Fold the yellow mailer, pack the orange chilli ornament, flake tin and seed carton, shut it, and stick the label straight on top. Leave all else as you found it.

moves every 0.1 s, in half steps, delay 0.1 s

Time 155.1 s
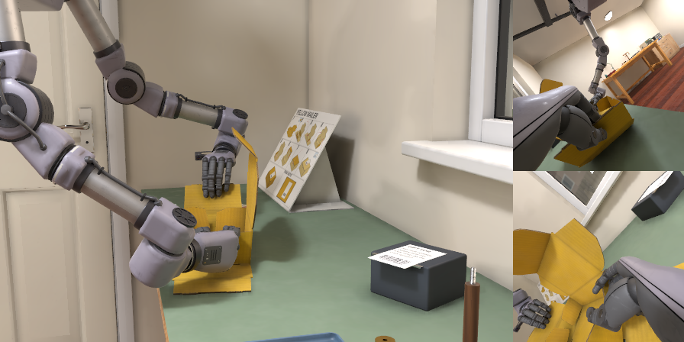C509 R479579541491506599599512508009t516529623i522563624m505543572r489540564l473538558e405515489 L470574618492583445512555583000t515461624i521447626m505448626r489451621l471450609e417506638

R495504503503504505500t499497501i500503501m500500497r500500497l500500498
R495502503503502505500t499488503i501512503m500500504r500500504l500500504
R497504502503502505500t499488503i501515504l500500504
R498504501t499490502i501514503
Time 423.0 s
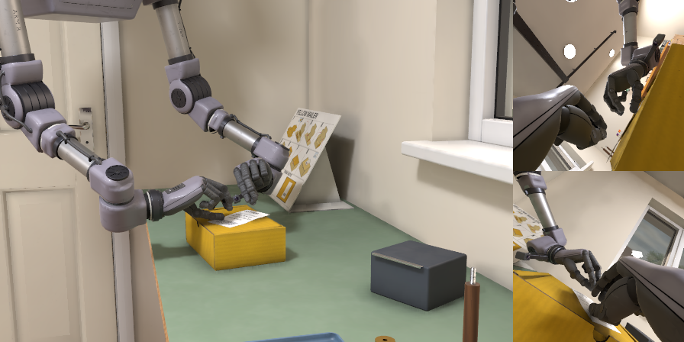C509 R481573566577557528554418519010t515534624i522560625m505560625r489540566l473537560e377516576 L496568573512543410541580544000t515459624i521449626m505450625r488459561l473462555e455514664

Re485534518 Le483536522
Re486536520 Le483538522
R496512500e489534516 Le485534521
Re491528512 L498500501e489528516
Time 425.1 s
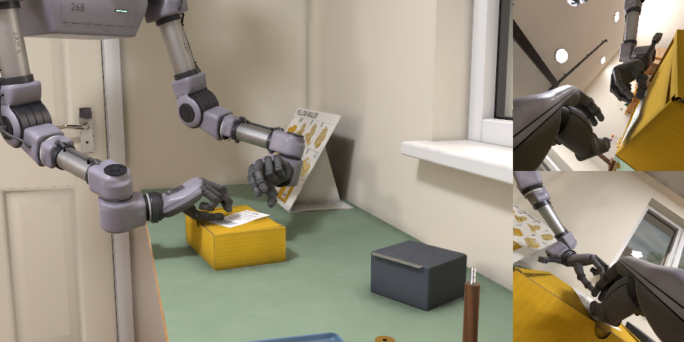C509 R480574566578557528554418519007t515537622i522560625m505560625r489540566l473537560e372526582 L505567570505547412551575542029t515475624i522431626m505431625r489460566l473463560e461524664

Rt497472504 L504536495
Rt497473504 L496532493
Rt497472504 L487522494
Rt496471504 L482512494
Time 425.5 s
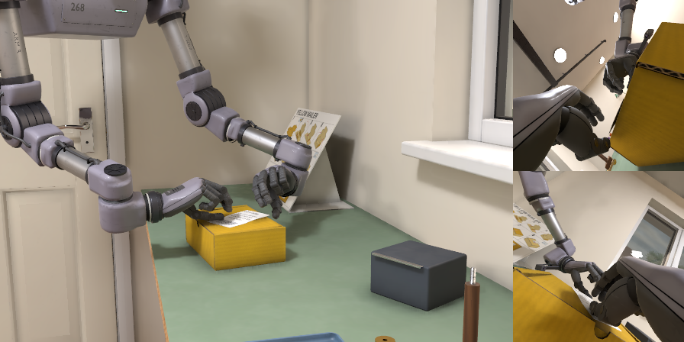C509 R480574566578557528554418519007t516537623i522560625m505560625r489540566l473537560e372526582 L506573569504547412552575542029t515475624i522431626m505431625r489460566l473463560e465523659

Rt496470503 L486506497
Rt496469503
hold
hold
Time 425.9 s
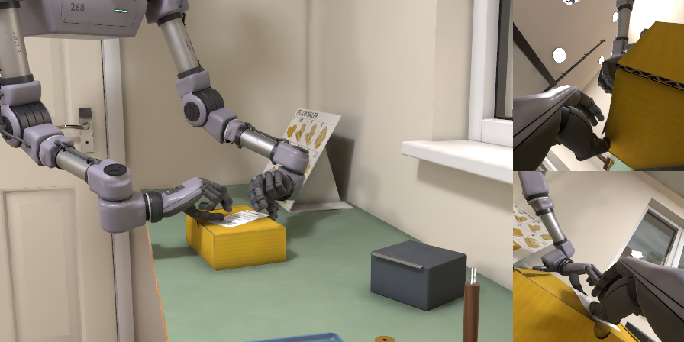C509 R480574566578557528554418519008t515537624i522560625m505560625r489540566l473537560e372526582 L504575568504547412552574543029t515475624i522431626m505431625r489460566l473463560e464523658

Rt496468503
hold
Rt496467503 L497502502
Rt496467502
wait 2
L497498502
L497494502
L497490502500502500500
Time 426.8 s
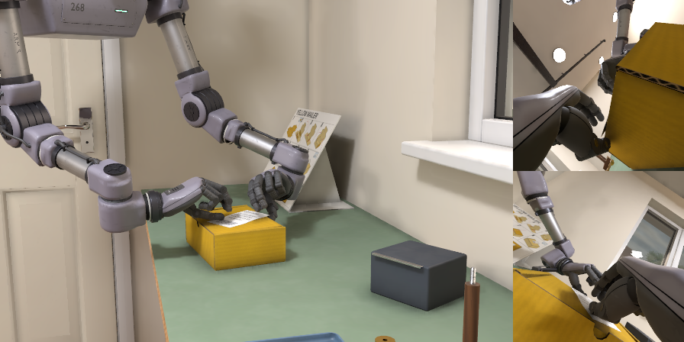C509 R480574566578557528554418519008t516537624i522560625m505560625r489540566l473537560e372526582 L504575568504547412552574543030t515475624i522431626m505431625r489460566l473463560e464523658

Rt496468502 L497490502
L497490502
L496492500
Rt496469502 L495492499
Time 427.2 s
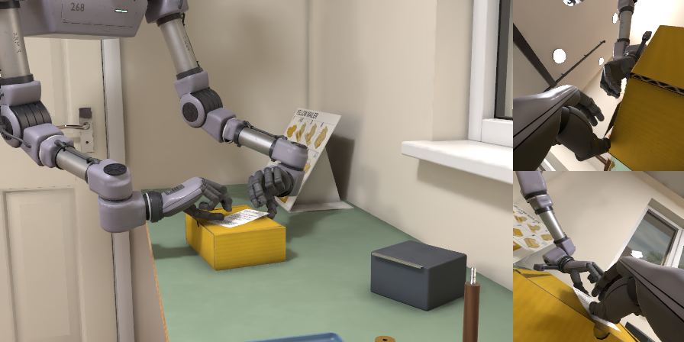C509 R480574566578557528554418519008t516537624i522560625m505560625r489540566l473537560e372526582 L504573569504547412552574542030t515476624i522431626m505431625r489460566l473463560e463523660

L492494498
L490496499
L492496498
L492498498
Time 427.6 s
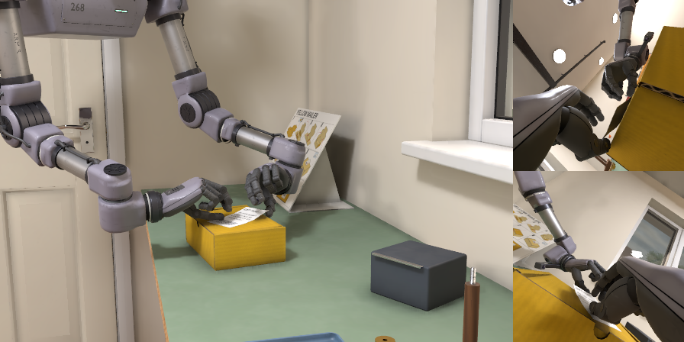C509 R480574566578557528554418519008t516537623i522560625m505560625r489540566l473537560e372526582 L502571568504547412552574542030t515476624i522431626m505431625r489460566l473463560e461524661

L493498500
hold
hold
hold
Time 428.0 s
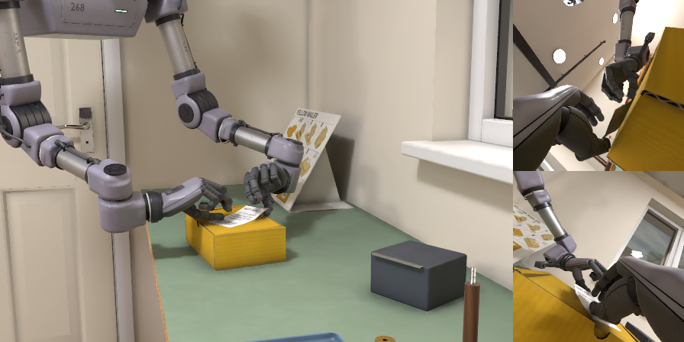C509 R480574566578557528554418519008t516537623i522560625m505560625r489540566l473537560e372526582 L502571568504547412552574542030t515476624i522431626m505431625r489460566l473463560e460524661

L493500500
L488500500
L487500501
Rt496468502 L488500503
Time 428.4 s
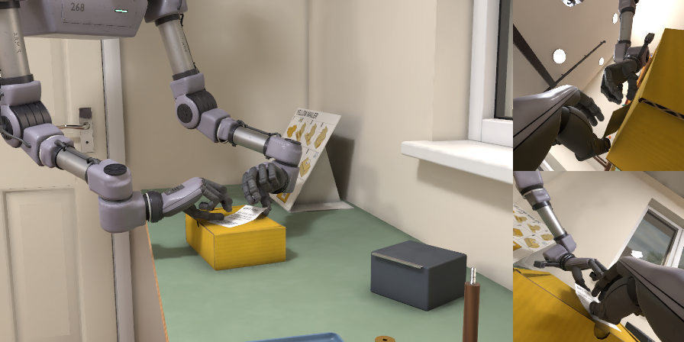C509 R480574566578557528554418519008t515537623i522560625m505560625r489540566l473537560e372526582 L500571568504547412552574542030t515476624i522431626m505431625r489460566l473463560e459525661

L488500503
L488500503
L488498503
Rt496468503 L489496504
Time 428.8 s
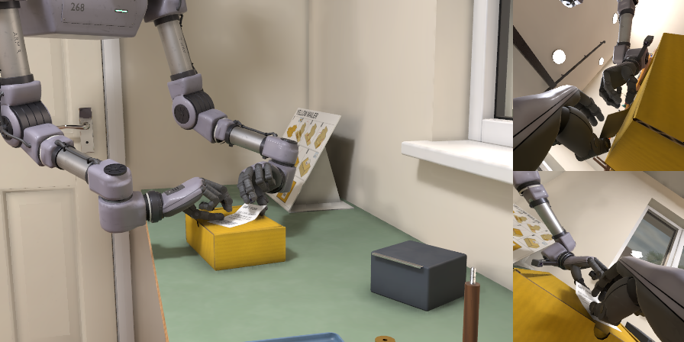C509 R480574566578557528553418519008t516537623i522560625m505560625r489540566l473537560e372526582 L498570568504547412552574542030t515476624i522431626m505431625r489460566l473463560e457525662

hold
Rt496467503
L497502499
Rt496467502
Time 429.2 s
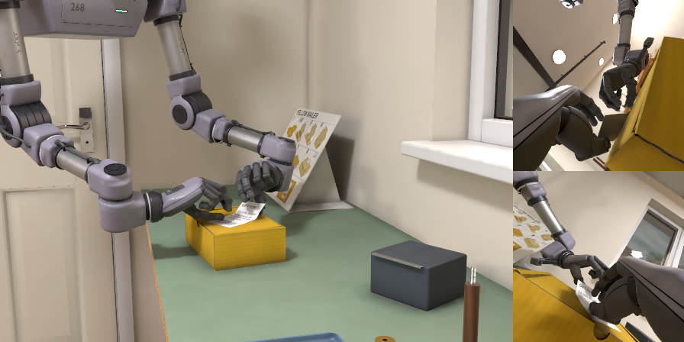C509 R480574566578557528553418519008t516536624i522560625m505560625r489540566l473537560e372526582 L497570569504547412552574542030t515476624i522431626m505431625r489460566l473463560e456525663

hold
hold
R497512499498498504500 L496500505t500498500i500501500m500501500
R498506497498496504500 L492502510t501494499i500503499m500503499r500500499l500500499
R498502492498496501500 L490502511t500498500i500502500m500501500r500500501l500499500
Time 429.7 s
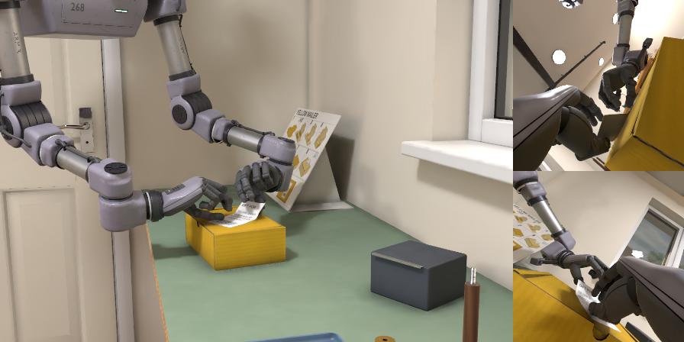C509 R481573566577557528554418520010t516535624i522560625m505560625r489540566l473537560e372526582 L497570569504547412552574542028t515475624i522431625m505431625r489460566l473463560e455525663

R493502485 L489502509t500498500m500501500r500500501
R490504476t494473501 L490502506t500495499i500503499m500502499r500500499l500500499
R490506471t494475501 L491502508t500499500i500501500m500501500r500500499l500501500
R489510467t494478501 L491502508t500502500r500500499
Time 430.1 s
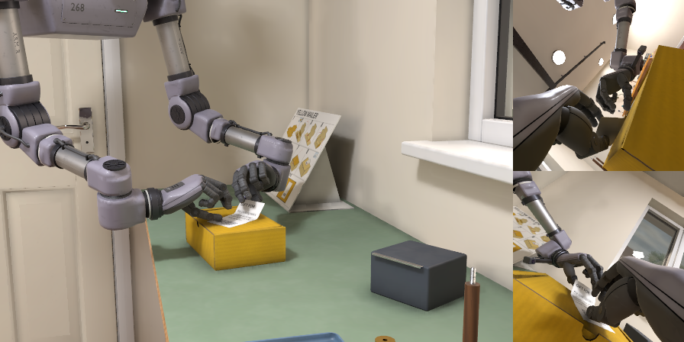C509 R480572563577557529553418520016t516528625i522560625m505560625r489540566l473537560e372527581 L495570571504547412552574542021t515470624i522434625m505434625r489460566l473462559e454525666

R488510465t494480501 L494502509t500502501m500500501r500500501l500500501
R488512465t493482500 L496502505t500497500i500503500m500504500
R489512470t493482500 L499502503t500496500i500505500m500505500
R492514475t494484501 L501504502t500496500m500505500
